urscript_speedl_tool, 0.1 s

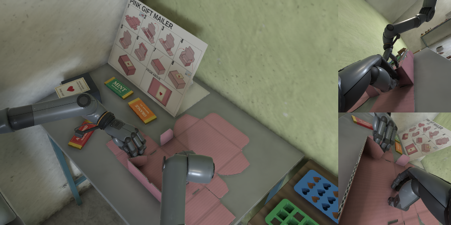R 41 1006 604, 1 100 -1, -22 2 98, 25, tips 16 25 123, 25 66 123, 6 68 124, -15 70 121. L -113 985 667, 45 81 -37, -73 57 38, 0, tips 16 -40 123, 24 -51 124, 6 -50 124, -13 -52 121. Base. Camera 1024, 0 75 66, 100 0 0

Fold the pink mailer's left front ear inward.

speedl(in_tool([0.000, 0.000, 0.000, 0.00, 0.00, 0.00]), a=5) # right
rq_move(194) # right
set_thumb([0.000, 0.000, 0.000]) # right
set_index([0.000, 0.000, 0.000]) # right
set_middle([0.000, 0.000, 0.000]) # right
set_ring([0.000, 0.000, 0.000]) # right
speedl(in_tool([0.039, -0.070, 0.063, 0.06, 0.29, 0.04]), a=5) # left
rq_move(254) # left
set_thumb([0.000, 0.000, 0.000]) # left
set_index([0.000, 0.000, 0.000]) # left
set_middle([0.000, 0.000, 0.000]) # left
set_ring([0.000, 0.000, 0.000]) # left
set_base([0.000, 0.000, 0.00])
